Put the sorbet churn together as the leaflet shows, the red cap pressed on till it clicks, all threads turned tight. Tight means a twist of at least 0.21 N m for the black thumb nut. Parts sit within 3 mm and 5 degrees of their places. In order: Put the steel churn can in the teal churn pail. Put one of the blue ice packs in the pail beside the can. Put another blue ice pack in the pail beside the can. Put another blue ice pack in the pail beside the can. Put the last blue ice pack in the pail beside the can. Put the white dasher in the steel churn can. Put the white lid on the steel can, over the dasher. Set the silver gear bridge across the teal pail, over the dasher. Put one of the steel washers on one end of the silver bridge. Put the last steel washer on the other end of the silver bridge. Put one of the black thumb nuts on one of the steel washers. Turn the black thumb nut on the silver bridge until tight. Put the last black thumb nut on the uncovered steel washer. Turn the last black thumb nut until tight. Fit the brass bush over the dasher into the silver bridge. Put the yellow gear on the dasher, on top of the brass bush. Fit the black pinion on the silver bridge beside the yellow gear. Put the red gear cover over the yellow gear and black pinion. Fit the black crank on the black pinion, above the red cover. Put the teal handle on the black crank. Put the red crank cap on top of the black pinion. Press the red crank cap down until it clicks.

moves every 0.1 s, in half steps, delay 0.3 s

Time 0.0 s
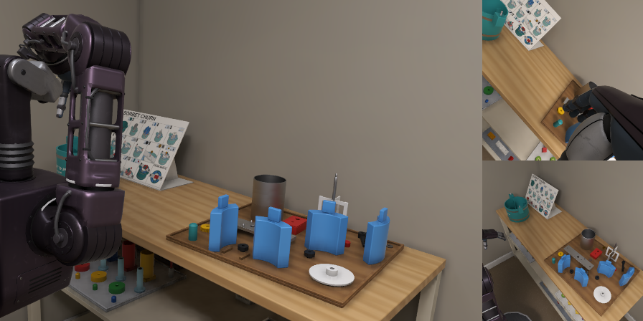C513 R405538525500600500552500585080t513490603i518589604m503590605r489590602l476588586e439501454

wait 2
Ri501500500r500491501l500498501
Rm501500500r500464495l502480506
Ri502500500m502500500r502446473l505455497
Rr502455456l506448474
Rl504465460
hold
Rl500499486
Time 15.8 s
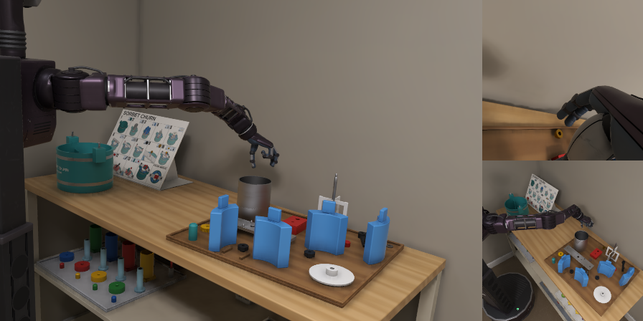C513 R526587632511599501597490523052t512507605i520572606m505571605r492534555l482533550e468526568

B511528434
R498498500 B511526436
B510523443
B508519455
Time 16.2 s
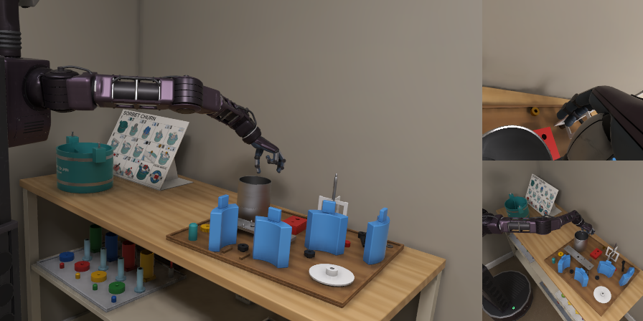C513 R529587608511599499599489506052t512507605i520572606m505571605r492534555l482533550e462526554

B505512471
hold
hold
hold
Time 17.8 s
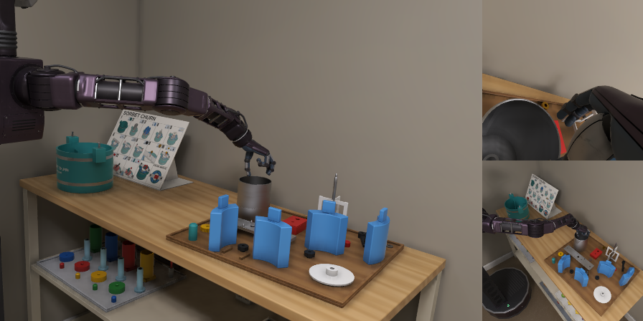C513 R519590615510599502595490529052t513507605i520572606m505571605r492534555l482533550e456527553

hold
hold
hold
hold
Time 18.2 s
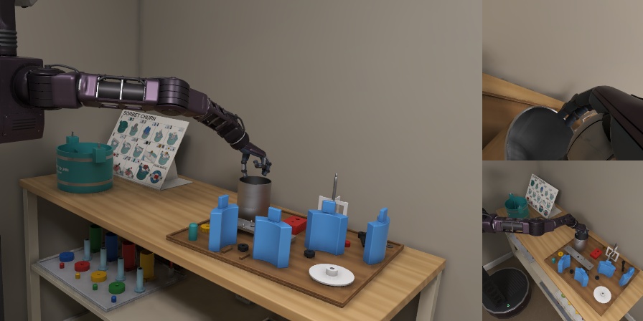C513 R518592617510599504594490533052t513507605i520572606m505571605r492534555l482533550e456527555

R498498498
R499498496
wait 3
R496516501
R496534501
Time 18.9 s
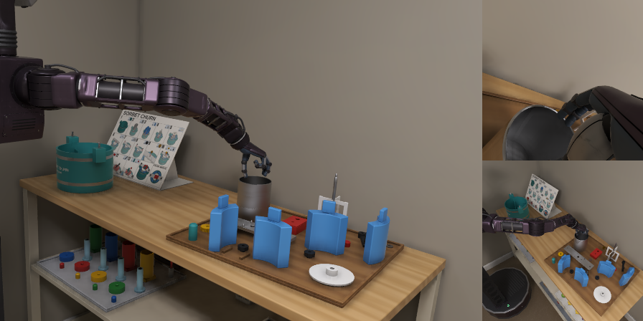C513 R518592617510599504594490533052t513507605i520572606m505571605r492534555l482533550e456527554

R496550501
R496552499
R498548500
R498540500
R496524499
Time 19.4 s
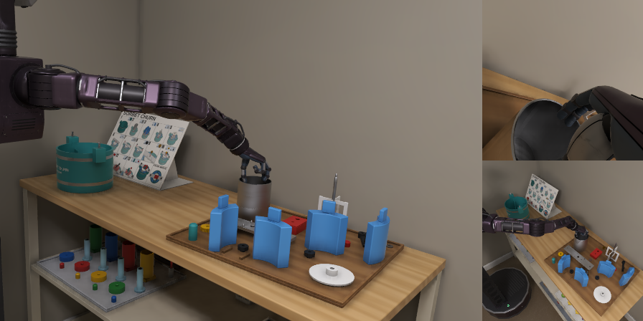C513 R518599617510599504594490533052t513507605i520572606m505571605r492534555l482533550e456532557

hold
hold
R498498500
hold
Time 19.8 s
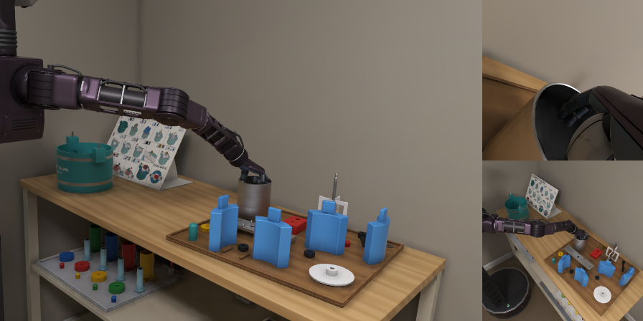C513 R518606617510599504594490533052t513507605i520572606m505571605r492534555l482533550e455535558

hold
hold
Rt500488500i500512500m500512500
Rt500482499i500517499m500518500
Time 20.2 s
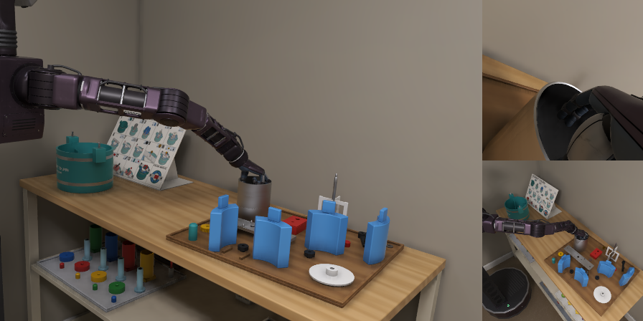C513 R518606617510599504594490533052t513507605i520572606m505571605r492534555l482533550e455535559

hold
Rt500490498m500512499
Rt501490497m500512498
Rt501488497i500503499m500513498
Rt501487496i500503499m500514497
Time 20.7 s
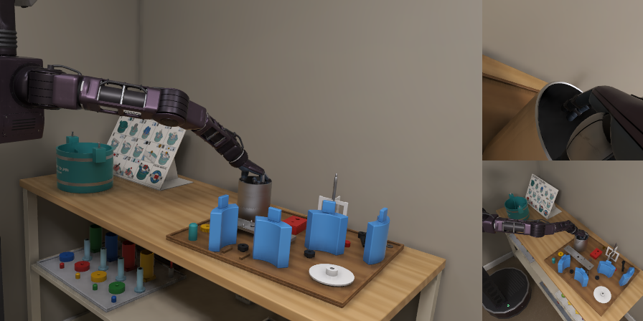C513 R518606617510599504594490533075t512498605i520587605m506583607r492534555l482533550e455535559

Rt501485495i500504499m500515497
Rt501483495m499515496
Rt501481493m499516495
Rt501480492i500505498m499518494
Rt501479492m499519494
Rt503478491i501506498m499521494
Rt501477490i501507497m499522493
Rt501475489m499523493
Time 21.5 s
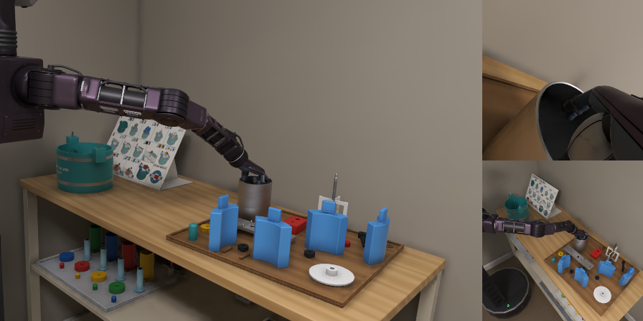C513 R518606617510599504594489533075t512497605i519587605m506583607r492534555l482533550e455535559

Rt501474488i501507497m499524492
R496496499t503473488m499524492
Rt503472487i501508497m498525491
Rt503471486m498526491
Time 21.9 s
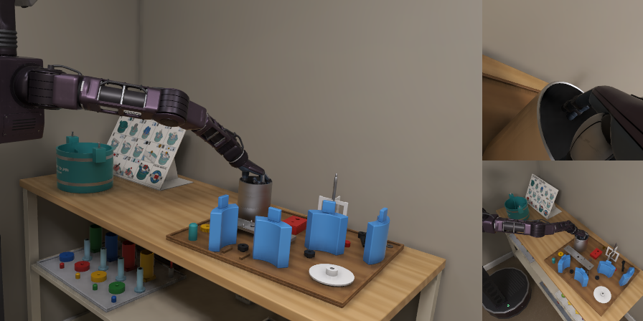C513 R518606617510599504594489533075t512497605i519587605m506584607r492534555l482533550e455535559

Rt502469485i502509497m498527490
Rt501468484m498527490
Rm498527489
Rt501466483i502508497m498527489
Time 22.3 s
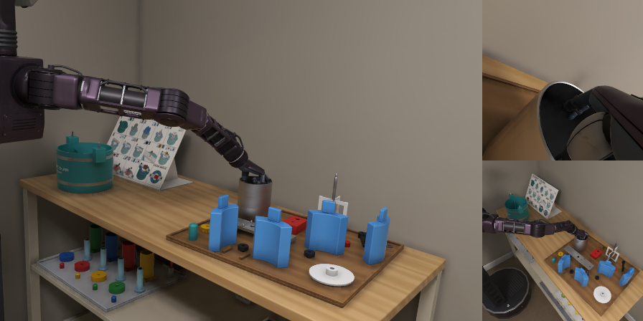C513 R518606617510599504594489533076t512498605i519588605m506585607r492534555l482533550e455535558

Rt502466483m498527488
Rm498528488
Rt502465483m497528488
Rm497529488
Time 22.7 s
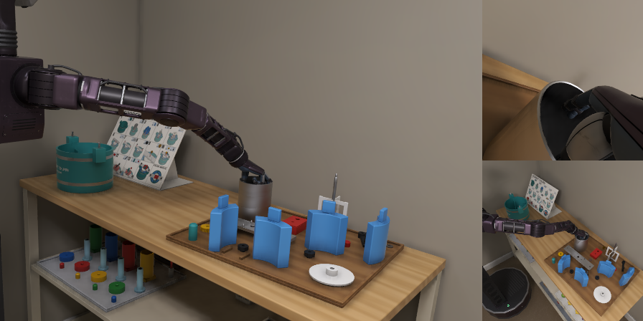C513 R518606617510599504594490533076t512499606i520589604m506586606r492534555l482533550e455535559

Rt503465482m497529487
Rt503464482
Rt504464482i502507497
Rt504463481m496529487
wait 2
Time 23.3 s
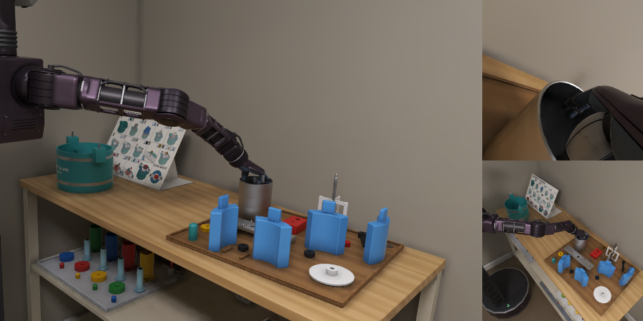C513 R518606617510599504594490533076t512499606i520590604m506587606r492534555l482533550e455535559

Rt504463481
hold
Rt505463481i502506497
Ri502504498m495529487
Ri502503498
Ri502501500m495530487
Rt505463481i502499501
Rt506463481i502498501
Ri501497501
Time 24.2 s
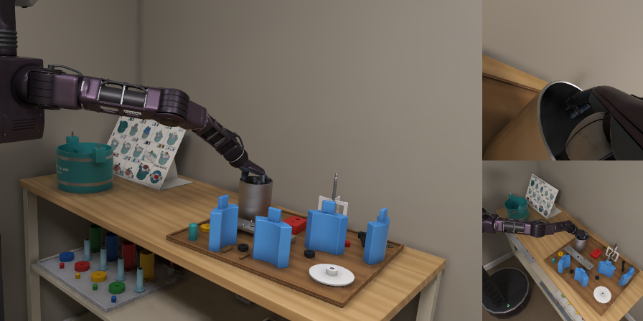C513 R518606617510599504594490533076t513499606i520589603m505587606r492534555l482533550e455535559

Ri499498501m497530486
Rt506463481i498501500
hold
Ri499502500m498530487
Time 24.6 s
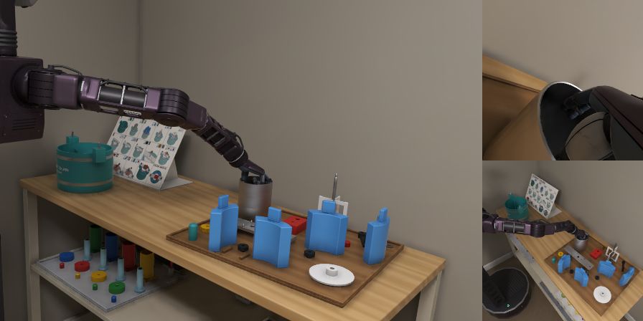C513 R518606617510599504594489533075t513499606i521587605m504587606r492534555l482533550e455535559

hold
hold
Rm499531487
Rm499531486
R496484499
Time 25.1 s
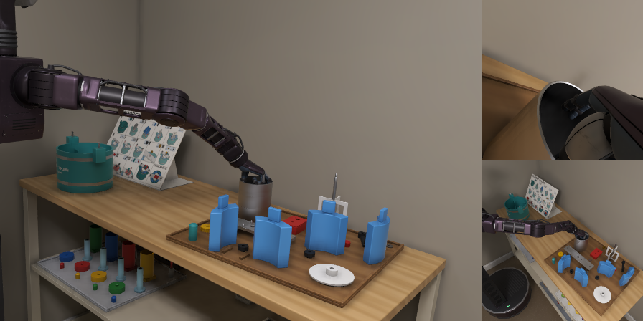C513 R518606617510599504594489533075t514499606i520588605m505587606r492534555l482533550e455535558

R496460499m499530486
R496452499
R496466499m498530486
R496486499t504463480
Rm498530486
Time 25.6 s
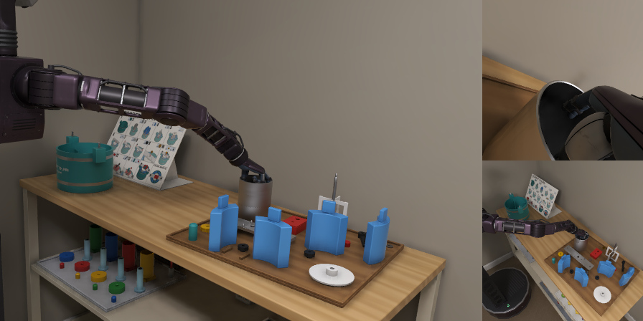C513 R518602617510599504594490533076t514499606i520587605m506587607r492534555l482533550e456532556

hold
Rm497530486
hold
R492478500t504464481m497531487e501482496
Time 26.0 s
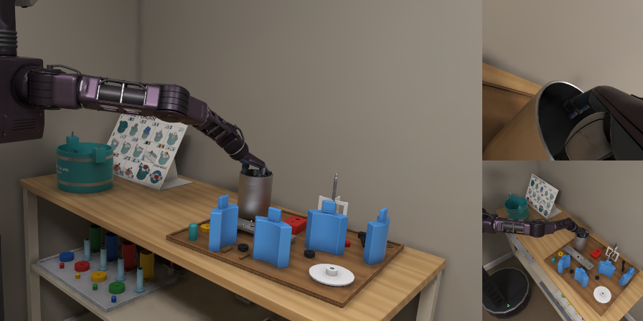C513 R518600617510599504594490533076t514498606i520587605m506586607r492534555l482533550e456532556

R485454505498496500500m497532487
R456438518498488500500t503465481i501503499m497533487
R416436535500478500500
R385444547500470502500m497532486
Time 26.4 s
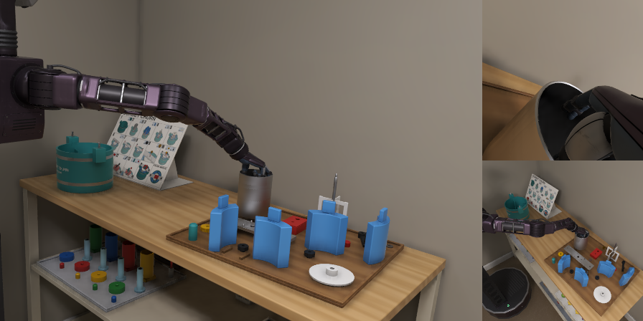C513 R518598617510599504594490533076t514497606i519587605m505584606r492534555l482533550e456529556

R371450555500466502500
R369456556498464502500t504465482e499474496
R367456558498462502500e498474508
R365456558498462502500i500503499e498474512
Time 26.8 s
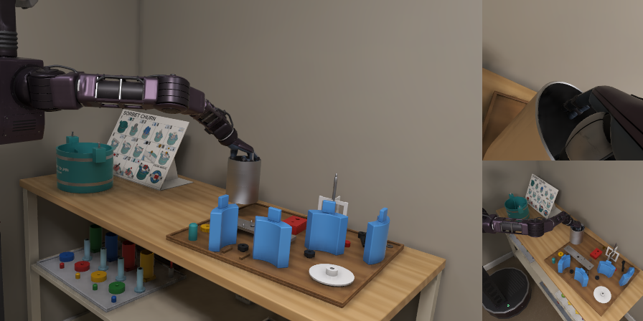C513 R502587624509600504588490547076t513498605i520588605m505586607r492534555l482533550e456524550

R365456558500464502500t504465483m498531486e497478524
R365456558500464502500e496474530
R365456558499462504500i501504499e494474542
R367458558500462502500t504465482e490472551
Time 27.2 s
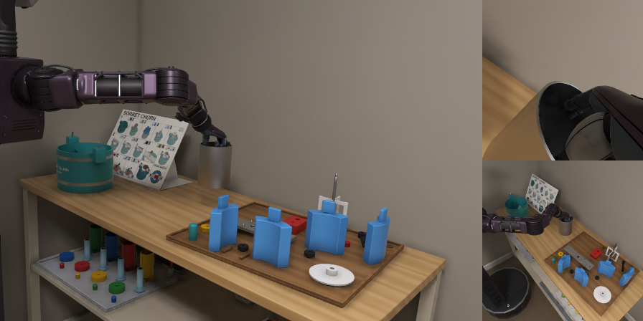C513 R477580635508600505574491567076t513498606i520588605m505586607r492534555l482533550e456519552

R367456558500464502500
R367456556500464502500
R367456556500464502500i501504498
R367456556502464500500t503465482m497530486e474468570
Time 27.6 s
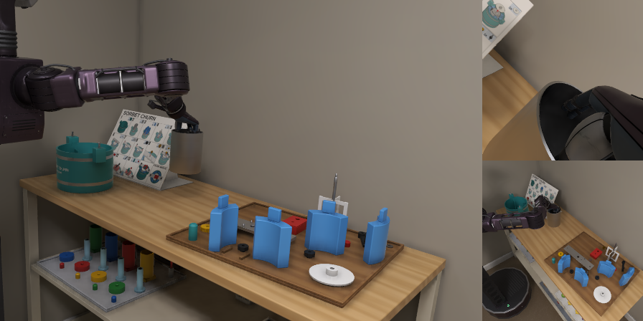C513 R451572647505600506555492583076t514498606i520588605m505586607r492534555l482533550e454514562

R367456556502464500500i500505498e468464573
R367456554502464500500t502465482e461466574
R367458556502464502500i500506498e455470577
R369456556502464500500e448472578
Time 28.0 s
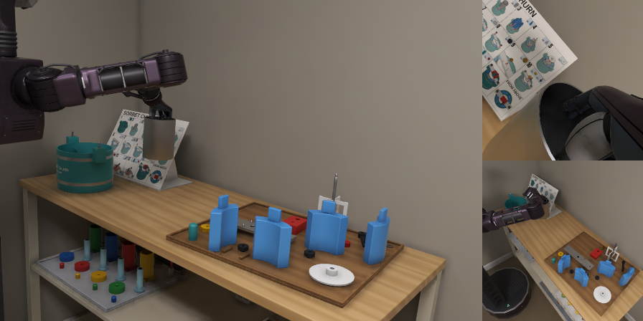C513 R426564658503600507534492594076t514498606i520588605m505586607r492534555l482533550e449508576

R369456556502464500500t502466482e443474577
R369456554504464501500t501466482e439480574
R369458554504464501500i501506497e433484571
R367458554504464501500e425488571
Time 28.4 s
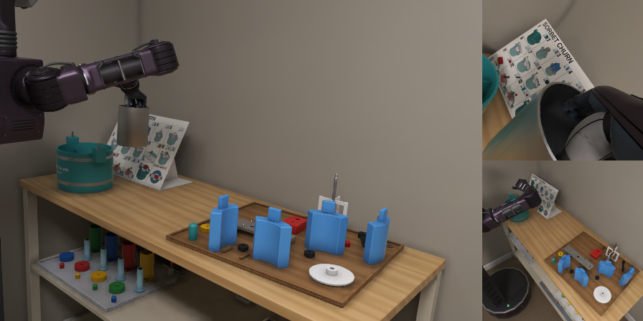C513 R400556669501600508510492599077t513498606i519588605m505586606r492534555l482533550e439502592

R367458556504464501500i502507497m498531486e419492570
R374478553504466501500t502467483e420506566
R387514548504470501500e427524561
R421544532502478500500t502468484
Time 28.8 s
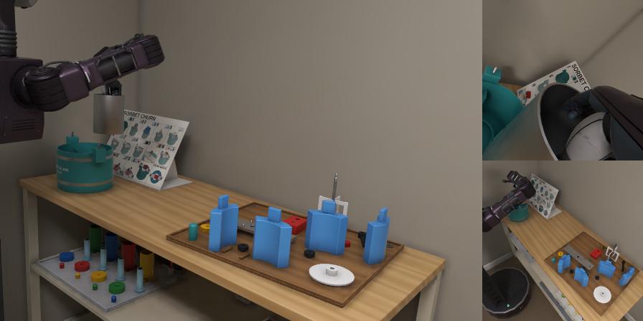C513 R375548680498600510486490599077t512497605i519588604m505586606r492534555l482533550e424500606

R460556515502488500500
R489544502t503468484
R501522496i501504498
Rt503468484i501503498
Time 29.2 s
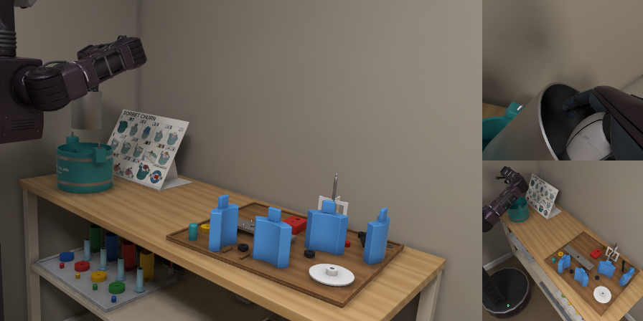C513 R355552688496599510468489594077t512498606i520589604m506587606r492534555l482533550e413505615

R498498498i501502499m497531486
Ri501500500
Rt503469485i500498501
Ri500495502
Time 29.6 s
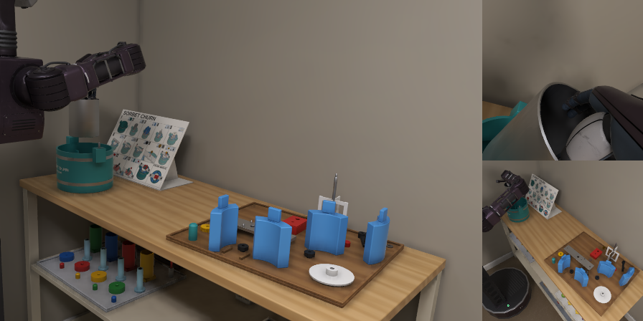C513 R355557688496599511467489594077t512498605i520589603m506587606r492534555l482533550e414507616

Rt504469485i500497502
Rt504469485i500501501
Ri500503499m498531486
Ri500503499
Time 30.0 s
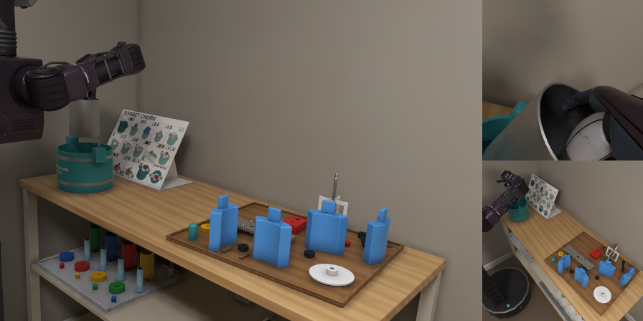C513 R355557689496599511467489594076t512498606i520586605m505587606r492534555l482533550e414507616

hold
R500502498
R500512500504500501500
R500520500506500501500m499531486
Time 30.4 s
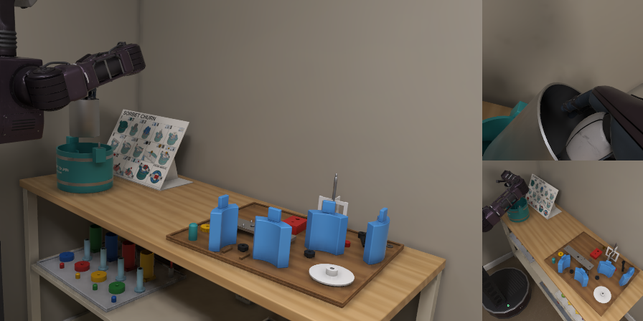C513 R355557689496599511467489594076t512498606i520587605m505587606r492534555l482533550e414507616

R500524500506500501500
R500536498504500501500
R498560498e503534507
R498580498m498530486e500544508
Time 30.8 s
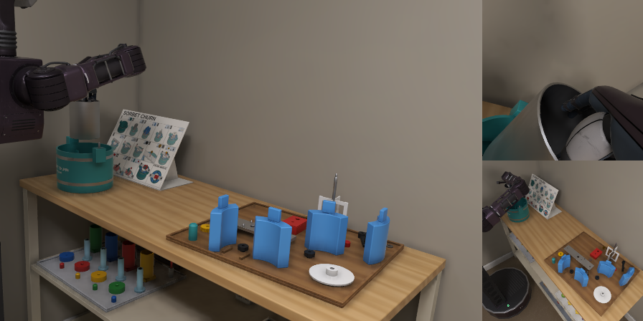C513 R356560689495599513467486593077t512498606i520588605m505588606r492534555l482533550e415510616

R498590498
R498590498
R496588497
R496584497
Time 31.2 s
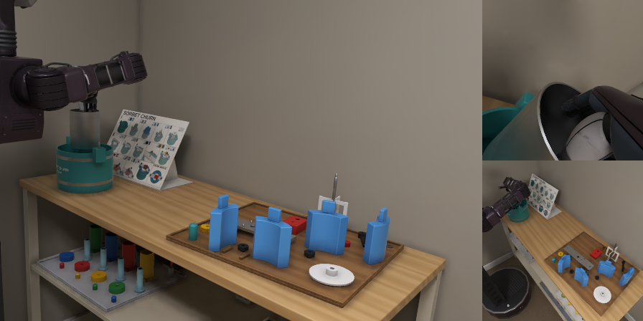C513 R356573689495599514467485593077t512498605i520588605m506588606r492534555l482533550e415518618

R496572497
R498556498e496538499
R498540498m497529486e496524499
R498524498
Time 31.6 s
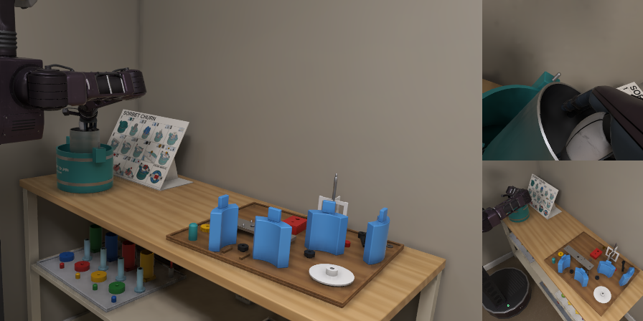C513 R356590689495599514467485593077t512498605i520588605m506588606r492534555l482533550e414531619

R498518498
R498512498
hold
Ri500502499
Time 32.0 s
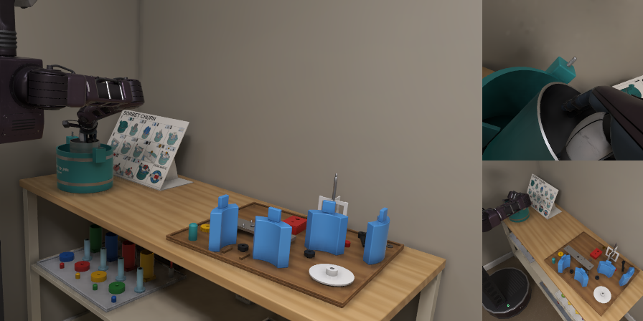C513 R356598689495599514467485593077t512498605i520588605m505587606r492534555l482533550e413536619

hold
hold
R500498498
R500500498502500500500i500503499m498531486
R500506498
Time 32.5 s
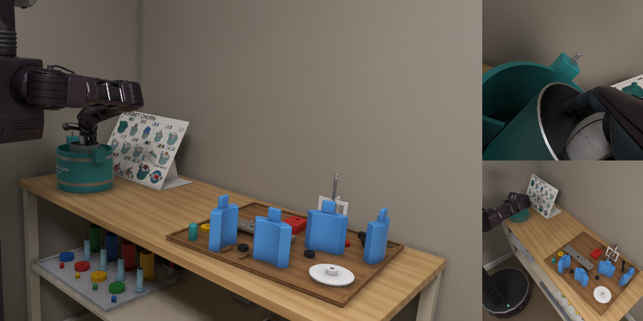C513 R356600689495599514467485593076t512498605i520586605m505587606r492534555l482533550e413536619

R498510498
R500514498
R498514498
R498510498
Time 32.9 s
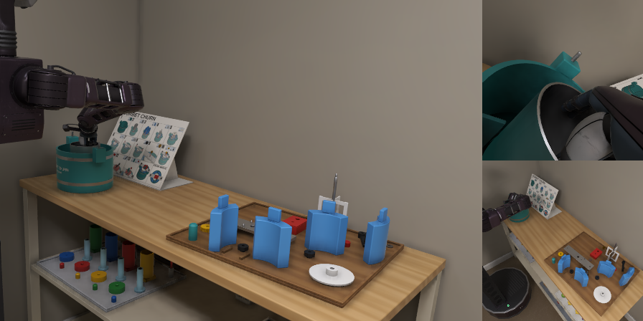C513 R356601689495599515467484593077t512498606i520588605m505587606r492534555l482533550e413538618

R498506500t503469485
hold
hold
Rt501488495i500495501m500512496
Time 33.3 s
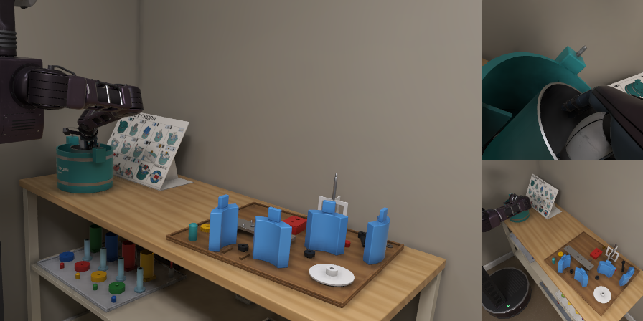C513 R356604689495599515467484593077t512498606i520588605m505587606r492534555l482533550e413540618

Rt500502499i500488501m500494499
Rt500505499m500491499
Rt500505499m500490500
Rt500504500i500502500m500497500l500500499
Rt501525498i499490500m500486499r500500498l500500498
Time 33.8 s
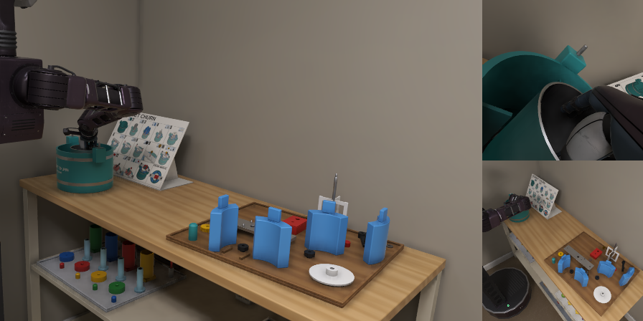C513 R356604689495599515467484593070t512499606i520579607m505584606r492534555l482533550e413540618

Rt503542490i499478498m500478495
Rt504543486i499476497m500477495r500500498l501500498
Rt499483500i501506499m500506501r500500501l500500501
Rt498465505i501517500m500516503
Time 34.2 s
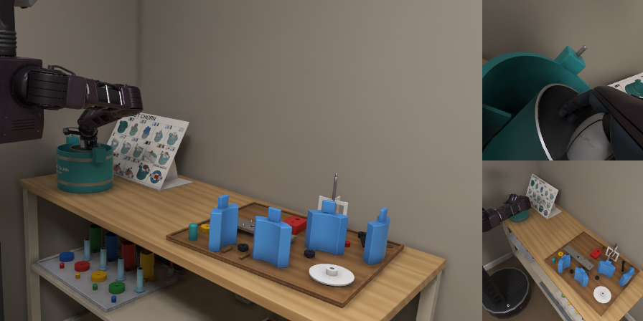C513 R356604689495599515467484593044t513515605i519572607m505572605r492534554l482533549e413540618

Rt498463507
Rr500500501
Rt500492500i500502500
hold
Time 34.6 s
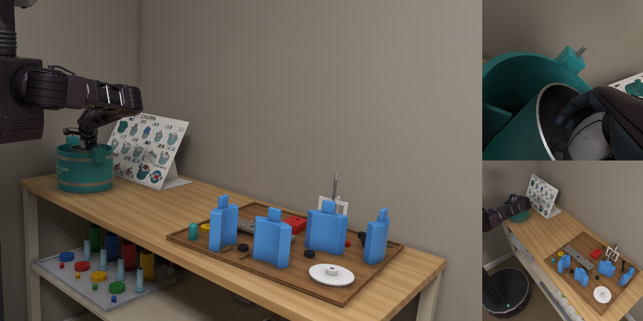C513 R356604689495599515467484593043t513514604i520571605m505570605r492534555l482533550e413540618

Rt500496499
hold
R498494498
R498470498t500498500
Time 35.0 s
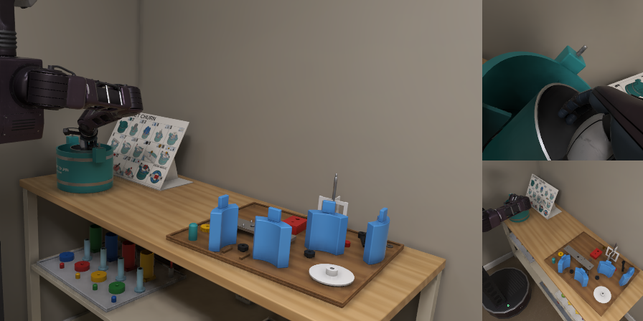C513 R356604689495599515467484593058t513504605i520575605m505574605r492534555l482533550e413540618

R498440498
R498414498e510432502
R498400498t500499500
R498404498t500501500
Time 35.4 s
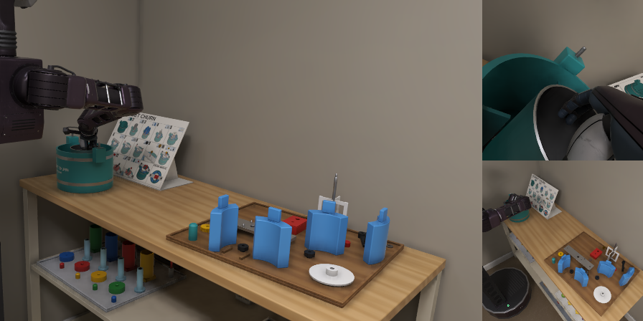C513 R356600689495599515467484593059t513503604i520575605m505574605r492534555l482533550e414536618

R498424498t500502500
R498456500
hold
R498496500
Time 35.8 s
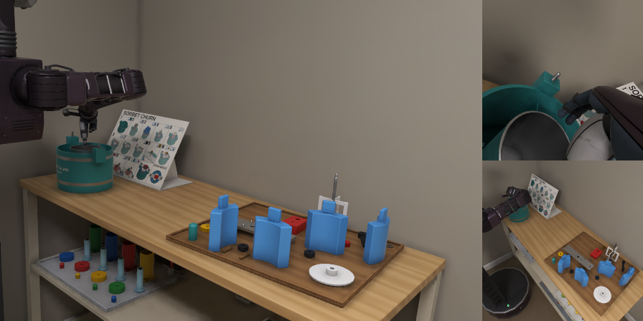C513 R356582689495599515467484593060t513502604i520575605m505574605r492534555l482533550e415523618

hold
hold
B500499497
B501496487
B501493474
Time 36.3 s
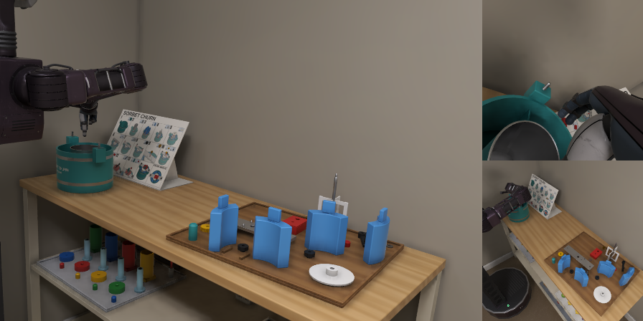C513 R356579689495599515467484593058t513503604i520575605m505574605r492534555l482533550e415522618

B501489460
B502485448
B502482437
B502480430
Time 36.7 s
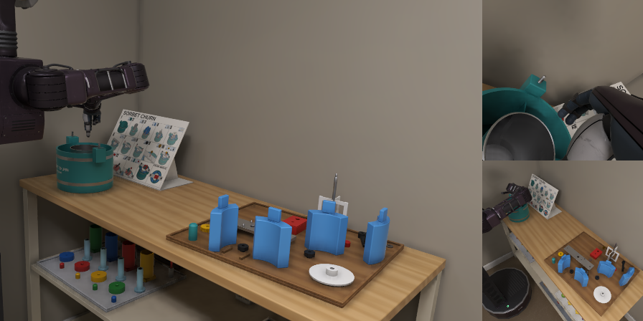C513 R364579687496599515472484595058t513503604i520575605m505574605r492534555l482533550e422522611

B502479427
B502478424
B502479426
B502479428
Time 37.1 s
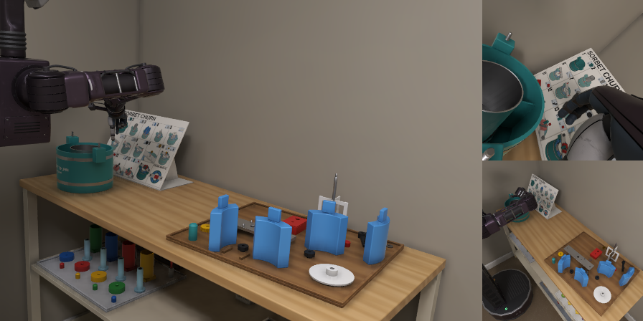C513 R395579675498599516491484598058t513503604i520575605m505574605r492534555l482533550e438522588

B501481435
B501484444
B501488455
B501491467
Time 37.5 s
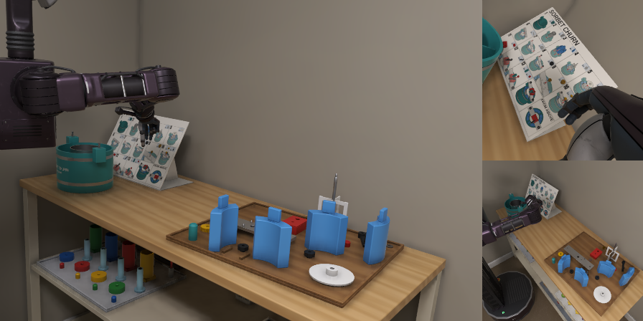C513 R427579655502599516512484598058t513503604i520575605m505574605r492534555l482533550e450522562

B501495481
hold
hold
hold
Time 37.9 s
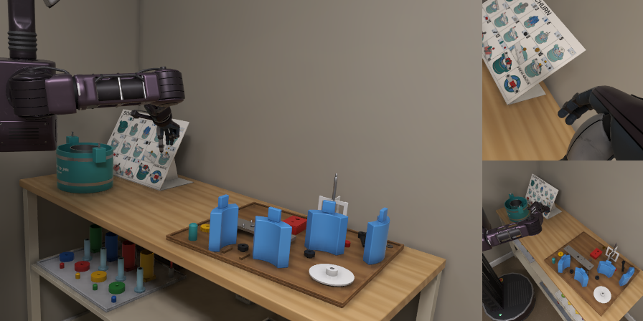C513 R443579640504599516524484596058t513503604i520575605m505574605r492534555l482533550e454522548

hold
hold
R517500477500502500500t500506500i500494500m500495500
R540504451498506502500t500514500i500487500m500488500
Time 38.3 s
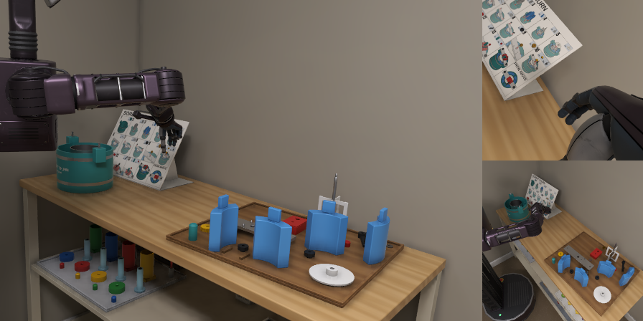C513 R443579641504599515524484596058t513503604i520575605m505574605r492534555l482533550e454522548

R566506421496510501500m500488500
R582508400495510503500t500512500i500489500m500489500e532488406
R593508388495512503500t500504500i500498500m500498500e530488396
R598508384495512503500t501518496i499491499m500492498r500500498l500500499e523488390
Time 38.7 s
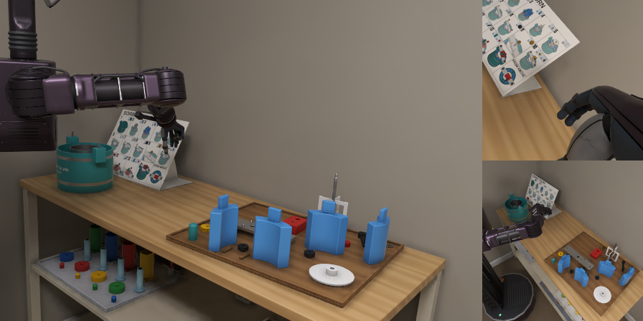C513 R448579635504599515527485595043t513511604i520567605m505567605r492534555l482533550e457522540

R596508384495514503500t500501500i500499500m500499500r500499500l501500500e514488393
R598510384493514503500t501514496i499491498m500491498r500500499l501500499
R598508384494514501500t499495501i501501500m500502501r500500501l500500501
R598508384494512501500t499495502m500501501
